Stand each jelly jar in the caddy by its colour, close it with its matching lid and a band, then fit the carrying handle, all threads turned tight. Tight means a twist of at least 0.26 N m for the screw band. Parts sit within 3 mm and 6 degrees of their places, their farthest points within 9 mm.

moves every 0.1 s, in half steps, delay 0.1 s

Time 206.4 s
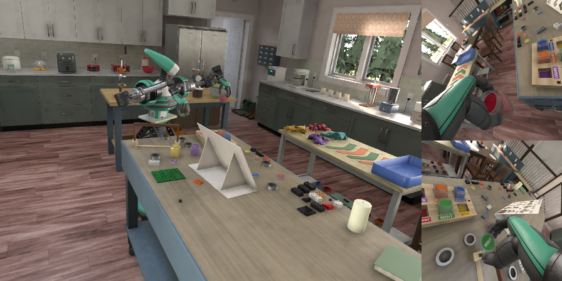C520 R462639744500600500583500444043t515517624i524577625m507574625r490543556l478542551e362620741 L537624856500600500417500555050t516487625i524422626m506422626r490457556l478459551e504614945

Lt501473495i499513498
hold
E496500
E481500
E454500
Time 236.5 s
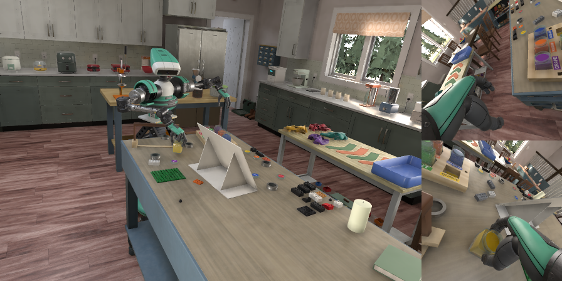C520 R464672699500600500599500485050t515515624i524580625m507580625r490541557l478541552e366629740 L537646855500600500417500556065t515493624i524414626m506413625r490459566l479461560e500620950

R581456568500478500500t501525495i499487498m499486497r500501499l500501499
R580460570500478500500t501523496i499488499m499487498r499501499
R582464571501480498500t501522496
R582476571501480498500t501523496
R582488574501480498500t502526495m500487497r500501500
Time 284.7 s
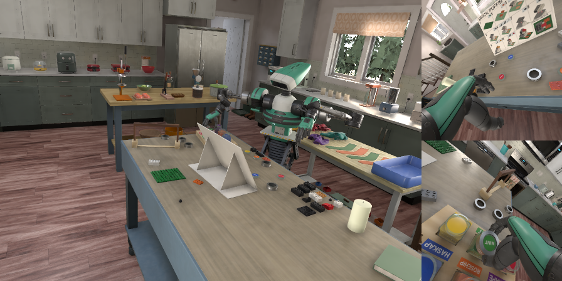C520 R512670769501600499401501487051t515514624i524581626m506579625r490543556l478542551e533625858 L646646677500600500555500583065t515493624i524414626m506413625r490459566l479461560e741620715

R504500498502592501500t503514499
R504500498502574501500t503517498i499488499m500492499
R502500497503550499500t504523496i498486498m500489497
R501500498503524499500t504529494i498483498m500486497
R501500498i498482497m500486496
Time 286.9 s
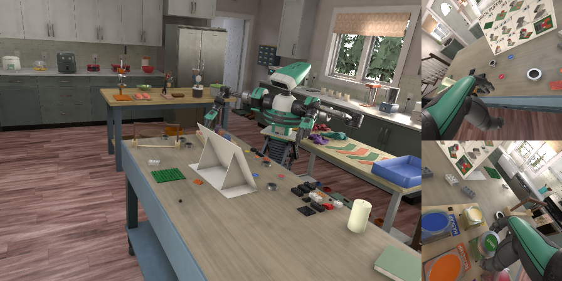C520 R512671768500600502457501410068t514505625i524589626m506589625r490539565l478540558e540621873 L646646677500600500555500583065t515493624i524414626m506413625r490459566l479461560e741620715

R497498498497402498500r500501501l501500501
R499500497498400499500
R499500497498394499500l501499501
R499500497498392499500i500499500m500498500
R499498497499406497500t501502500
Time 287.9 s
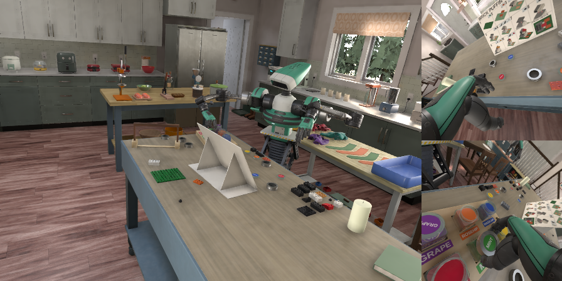C520 R512670768500600499572499431054t515513625i524582626m506581625r490540565l479539559e532624855 L646646677500600500555500583065t515493624i524414626m506413625r490459566l479461560e741620715

Rt500502500i500499500m500499500
Rt502527496i499486499m500486498r500501498l500500499
R498498499t504546487i498476496m500476494r500500497l501500497
R500498500500504500500t505552480i498473494m499475492
R501498498500508500500r500500497l501501497
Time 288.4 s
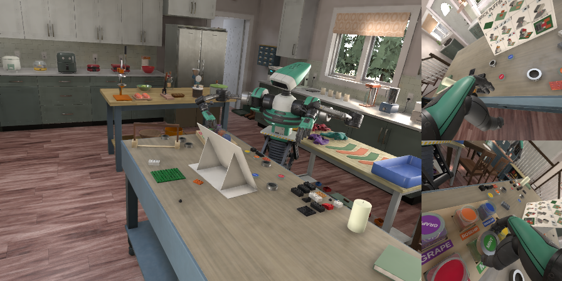C520 R512670768500600500572500430050t515515624i524580626m506580625r490540563l479539557e532624855 L646646677500600500555500583065t515493624i524414626m506413625r490459566l479461560e741620715

R501498498500516500500t505552479i497471493m499473491r500500497
R501498498500524500500m500473491l500500498
R501498498499536502500t506552478r500500497l500500498
R502498501499548502500
R502498501500554500500t506552479i497473493m500475492r500501497l500501498
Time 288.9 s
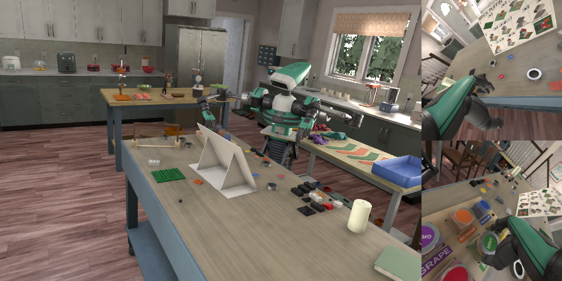C520 R511670768499600500552500414049t514515625i524579626m505579625r490540559l479540554e534623861 L646646677500600500555500583065t515493624i524414626m506413625r490459566l479461560e741620715

R503498499500556500500t506551479l500501498
R501498498500556500500t506549480i497474493m500476492l500501498
R501500498500558500500t506548482i497475494r500501499
R502500501498558499500m500477492l500501499
R502498501497556501500m500477493r499501499
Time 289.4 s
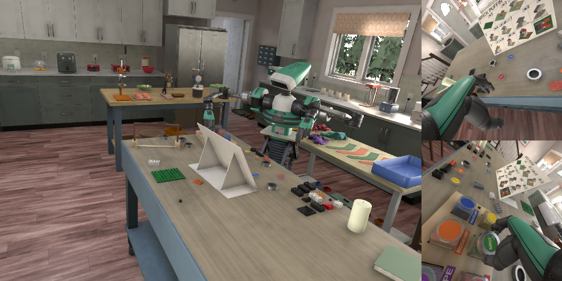C520 R511671768500600500509501400049t514514624i524579625m505579625r490541557l478541552e538622868 L646646677500600500555500583065t515493624i524414626m506413625r490459566l479461560e741620715

R502498501499556502500t507548483r499501499
R500498500500556500500
R501498498500558500500
R503498499500558500500
R502498501500558500500
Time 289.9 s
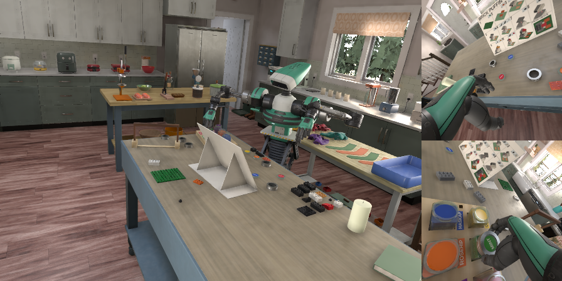C520 R512671768500600500460500408049t514514625i524579625m505579625r490542556l478542551e541621873 L646646677500600500555500583065t515493624i524414626m506413625r490459566l479461560e741620715

R502500501500558500500
R502500501502558501500
R503500499502556501500
R503500499503556499500
R502500501501558498500
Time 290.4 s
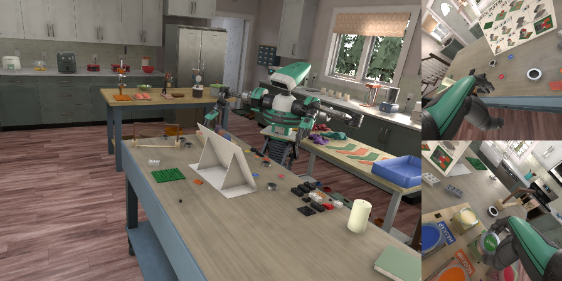C520 R512671768499600500421499438049t514514625i524579625m505579625r490542556l478542551e539621870 L646646677500600500555500583065t515493624i524414626m506413625r490459566l479461560e741620715

R503500499501558498500
R503498499502558501500t509547482r500501500
R502498501503558499500
R502498504503558499500t515545484i496476495e478508446
R502498501500492500500t518545484
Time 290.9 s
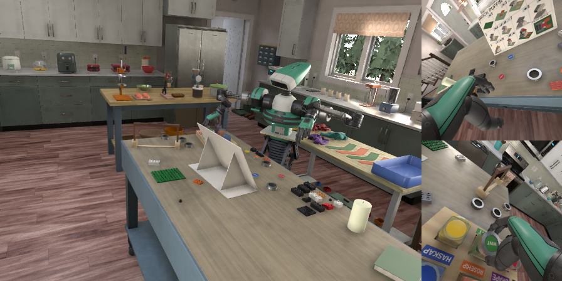C520 R512671768500600499402500482048t505516623i527578625m507580625r490543556l478542551e534625860 L646646677500600500555500583065t515493624i524414626m506413625r490459566l479461560e741620715

Rt521544484i494476494m499475492
hold
hold
hold
hold
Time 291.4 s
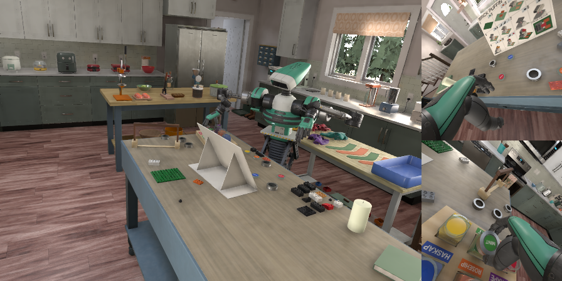C520 R512671768499600499404499473049t512515624i524580626m506579625r490543556l478542551e534624862 L646646678500600500555500583065t515493624i524414626m506413625r490459566l479461560e741620715

R504500498500510500500t515547482m499477492
R504500498500516500500
R502500497500514500500
Rt518547482i496474494
hold
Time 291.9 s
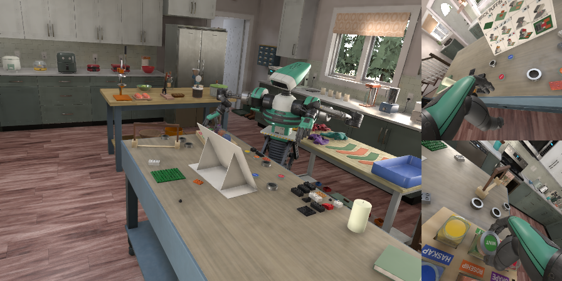C520 R512671768499600499402499478049t509515624i524580625m506579625r490543556l478542551e534624860 L646646677500600500555500583065t515493624i524414626m506413625r490459566l479461560e741620715

hold
R501500498500500500500t520546482i497475494
hold
hold
hold
R502500497500502500500t517541487i497478496m500480494
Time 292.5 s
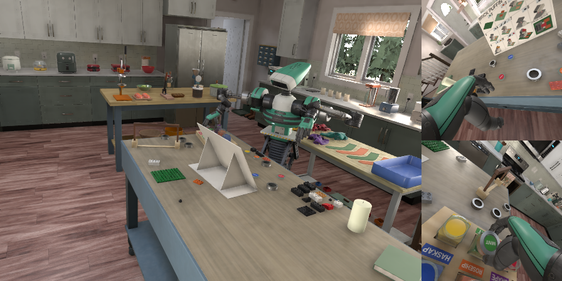C520 R512671768499600499403499476049t512515624i524580625m506579625r490543556l478542551e534624861 L646646678500600500555500583065t515493624i524414626m506413625r490459566l479461560e741620715

R502500497500500500500t508518497i498491499m500491498
R502500497500500500500t499500500i500501500m500501500
Rt499499500i500501500
Rt500499500i500501500m500501500
Rt501499500i500502500m500501500
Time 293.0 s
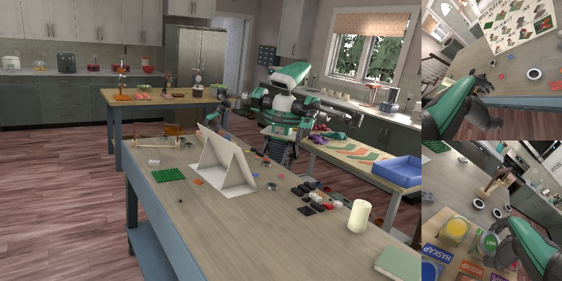C520 R512671768499600499403499475054t511512624i524582626m506581625r490543556l478542551e534624861 L646646677500600500555500583065t515493624i524414626m506413625r490459566l479461560e741620715

Rt501496500i500504500m500503500
Rt503489500i500510500m500510500r500498504l500500503
Rt503491500m501513500r500499503l501498505
Rt502496500i500504500m501507500r500498507l501497504
Rt501501500i500499500m501499500l501498504
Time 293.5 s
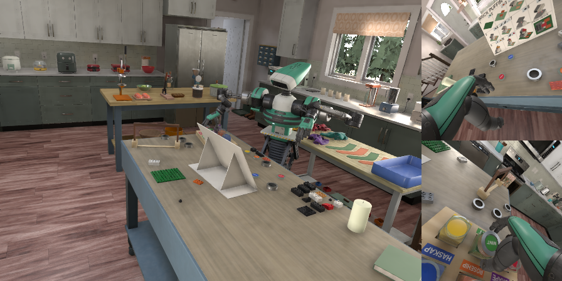C520 R512671768499600499403499476074t514503624i524592626m506593626r490542559l478541555e534624861 L646646677500600500555500583065t515493624i524414626m506413625r490459566l479461560e741620715

Ri500497500m500495500r500500504l500500503
R500492500r500500502l500500503
R500474500m500498500r500500502
R507456495501496498500i500499500
R527452481501482498500
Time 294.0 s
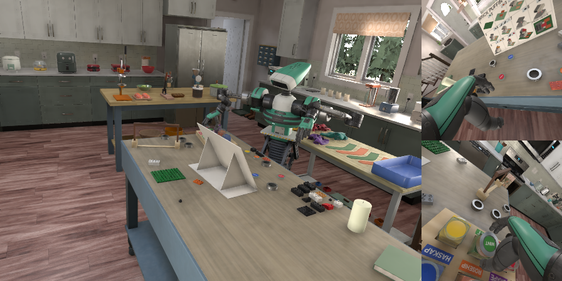C520 R513666767499600499403499475069t515505624i524589626m506589626r490541565l478539559e534623861 L646646677500600500555500583065t515493624i524414626m506413625r490459566l479461560e741620715

R548458468500470500500
R563472458500462500500
R568486454500460500500
R570494450500460500500
R572498451500460500500
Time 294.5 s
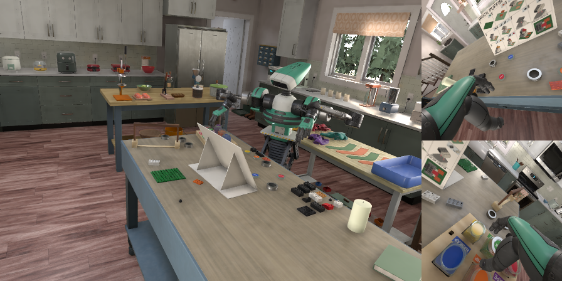C520 R526660758499600499414499449069t515505624i524588626m506589626r490541566l478539559e532623857 L646646677500600500555500583065t515493624i524414626m506413625r490459566l479461560e741620715

R572500451501460498500
R572500451501460498500
R571500453500460500500e491502456
R571502453500460500500e492500454
R568508454500460500500
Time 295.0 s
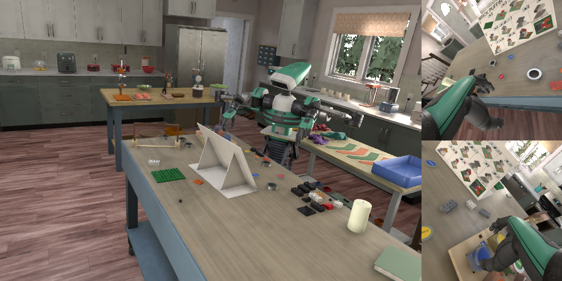C520 R544660746499600500437499422069t515505624i524588626m506589626r490541566l478539559e529625846 L646646677500600500555500583065t515493624i524414626m506413625r490459566l479461560e741620715

R566518453499460497500
R563534458499460497500
R559546462500460500500
R553556464500460500500
R550558464500460500500
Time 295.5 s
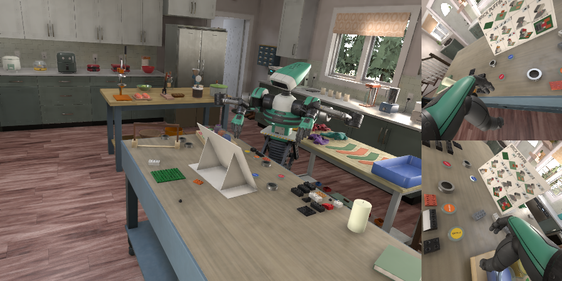C520 R561668735499600500469500405069t515505624i524588626m506589626r490541566l478539559e528628835 L646646677500600500555500583065t515493624i524414626m506413625r490459566l479461560e741620715

R549560466498460499500
R545560470498464499500
R534556478498474499500e505516475
R521544487500486500500e504510481
R510524494e502508492
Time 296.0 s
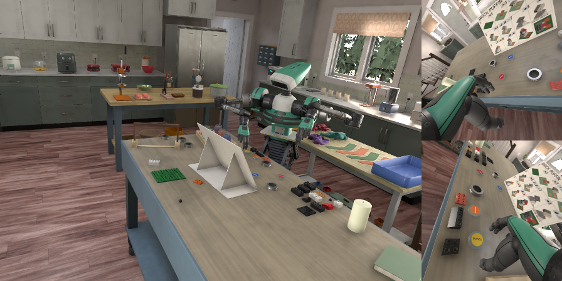C520 R572683728500600500498500400069t515505624i524588626m506589626r490541566l478539559e529635827 L646646677500600500555500583065t515493624i524414626m506413625r490459566l479461560e741620715

hold
hold
R500498500
R504500498
R514504496
R522510494
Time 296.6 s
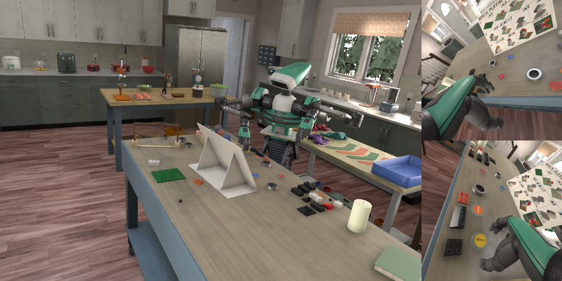C520 R573685727500600500498500400069t515505624i524588626m506589626r490541566l478539559e529636825 L646646677500600500555500583065t515493624i524414626m506413625r490459566l479461560e741620715

R519520495
R514528496t500504500i500497500m500496500
R505526499t500509500i500492500m500491500
R500516500t500512500i500489500m500488500
Rt500511500i500489500m500489500
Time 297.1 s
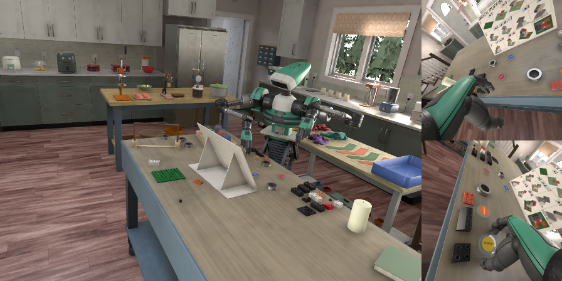C520 R577690726500600501498501400061t515508624i524585626m506585626r490541566l478539559e530639822 L646646677500600500555500583065t515493624i524414626m506413625r490459566l479461560e741620715

R500502500t501504500i500499500m500498499
Rt501512498i499496499m500495498r500500498l501500498
R502500501500498500500t502521496i499491498m500491497r500500497
Rt502524495i499487498m499488497l501500497
Rt501524495i499485498m499486497r500500497
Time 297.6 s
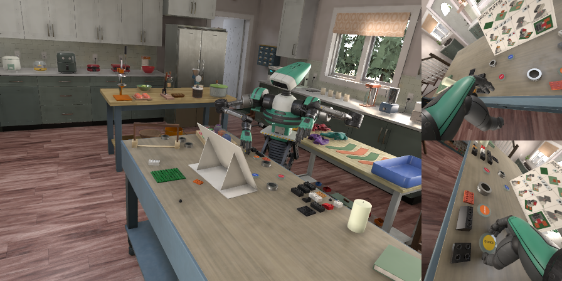C520 R576691726500600500499500400044t515518624i523578625m507577625r490541564l479539558e530639823 L646646677500600500555500583065t515493624i524414626m506413625r490459566l479461560e741620715

Rr500500497l501500498
Rt501525494l500500498
R497492501r500500497l500500498
R495474501
R484452504t502525494m500488497r500501497l500501498
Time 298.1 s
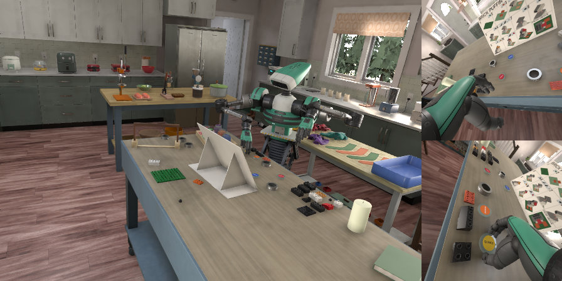C520 R576690726500600500499500400043t515518624i524577625m506575625r490540560l479539554e530639823 L646646677500600500555500583065t515493624i524414626m506413625r490459566l479461560e741620715

R463432513500502500500
R441422522t502523495i499488498m500489497r500501498l500501498
R429418526500502500500t502522495r500501498l500501499
R427420527t502521495i499489498m500490497l500501499
R424422528500502500500r499501499l500501499
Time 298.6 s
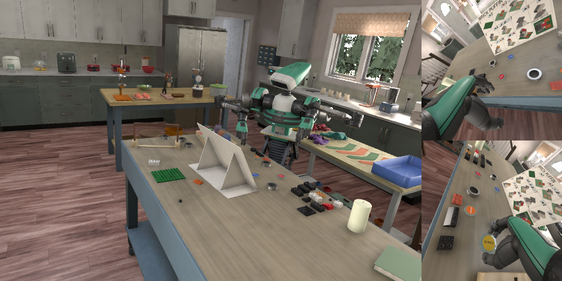C520 R564672730499600500498500400043t515518624i524577626m506575625r490542556l478541552e528630834 L646646677500600500555500583065t515493624i524414626m506413625r490459566l479461560e741620715

R419432529t501520496r499501499
R408458532t501522495e504476553
R401482535500502500500r500501500e508482555
R396498537i499488498
R396504537
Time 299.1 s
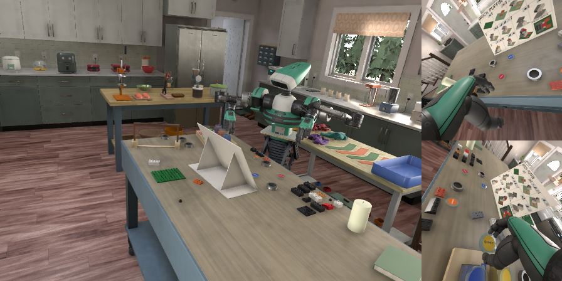C520 R541660739500600500497500400043t514518624i524577625m506575625r490543556l478542551e530625847 L646646677500600500555500583065t515493624i524414626m506413625r490459566l479461560e741619715

R398514536502502501500
R409516533
R435522525
R462522515
R483516506
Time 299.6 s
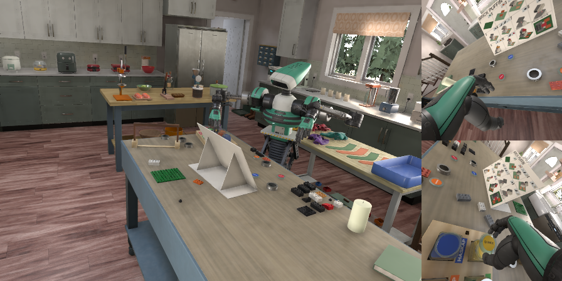C520 R520664746499600500496500400043t514518624i524577625m506575625r490543556l478542551e531625853 L646646677500600500555500583065t515493624i524414626m506413625r490459566l479461560e741619715

hold
hold
hold
Rt503521496i498489498
R503502502
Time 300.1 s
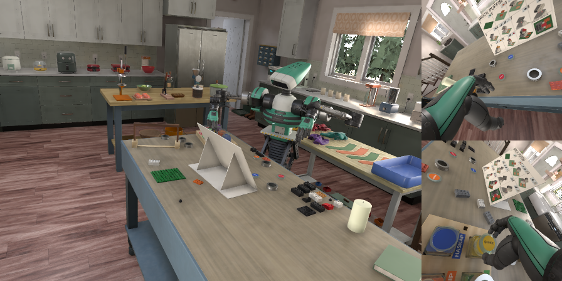C520 R518666747499600501496500400043t514518624i524577625m506575625r490543556l478542551e531625854 L646646677500600500555500583065t515493624i524414626m506413625r490459566l479461560e741619715

R503506502498502499500
R502510501t502523495i499488498
R500510500t501524494m500489497
R500510500t501525494
R502510501
